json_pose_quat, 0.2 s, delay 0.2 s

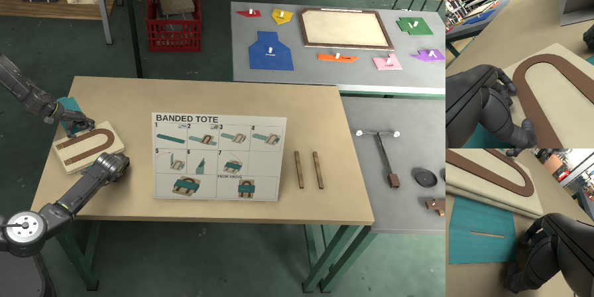R 625 -157 1, 0 1 -100, 57 82 1, 21, tips 13 16 91, 14 63 92, 5 37 62, -8 34 56, -18 33 50. L 584 43 27, 1 -35 -94, -100 -1 -1, 30, tips 13 -10 91, 13 -69 91, 5 -37 62, -8 -34 55, -18 -33 50. Base. Camera 446 -974 1157, 38 49 -79, 83 -55 6
{"right": {"position": [0.625, -0.157, 0.001], "rotation": [0.001, -0.297, -0.955, -0.004], "gripper": 0.021, "thumb": [0.013, 0.016, 0.091], "index": [0.014, 0.063, 0.092], "middle": [0.005, 0.037, 0.062], "ring": [-0.008, 0.034, 0.056], "little": [-0.018, 0.033, 0.050]}, "left": {"position": [0.584, 0.043, 0.027], "rotation": [0.121, 0.699, -0.693, 0.127], "gripper": 0.030, "thumb": [0.013, -0.010, 0.091], "index": [0.013, -0.069, 0.091], "middle": [0.005, -0.037, 0.062], "ring": [-0.008, -0.034, 0.055], "little": [-0.018, -0.033, 0.050]}, "base": [0.000, 0.000, 0.000]}

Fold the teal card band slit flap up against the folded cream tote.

{"right": {"position": [0.625, -0.149, -0.005], "rotation": [0.000, -0.301, -0.954, 0.000], "gripper": 0.022, "thumb": [0.013, 0.015, 0.091], "middle": [0.005, 0.037, 0.063]}, "left": {"position": [0.584, 0.043, 0.023], "rotation": [0.120, 0.700, -0.693, 0.128], "gripper": 0.034, "thumb": [0.011, -0.006, 0.090], "index": [0.013, -0.069, 0.092], "middle": [0.005, -0.037, 0.063], "ring": [-0.008, -0.034, 0.056]}}
